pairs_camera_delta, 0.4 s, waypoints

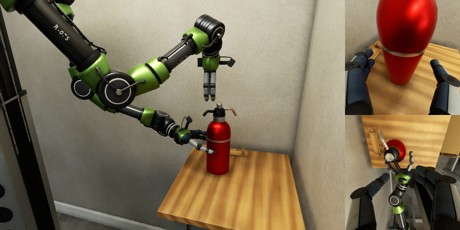R 142 -79 851, 6 94 33, -22 34 -92, 55, tips 0 -37 146, 12 36 147, -12 36 147. L 152 119 946, 95 31 4, -6 33 -94, 123, tips 0 71 145, 12 -69 146, -12 -69 146. Base. Camera 1333, -4 -94 -33

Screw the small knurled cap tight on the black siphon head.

R: position x=-54 y=+11 z=-31 rotation rx=-0.7 ry=-0.5 rz=+0.5 grip=+5 thumb thumb_x=+0 thumb_y=-2 thumb_z=+0 index index_x=+0 index_y=+3 index_z=+0 middle middle_x=+0 middle_y=+3 middle_z=+0 | L: position x=-95 y=-31 z=-5 rotation rx=+0.0 ry=+0.0 rz=-0.2 grip=+1 thumb thumb_x=+0 thumb_y=+1 thumb_z=+0 index index_x=+0 index_y=+0 index_z=+0 middle middle_x=+0 middle_y=-1 middle_z=+0 | base forward=+0 left=+0 turn_left=+0.0
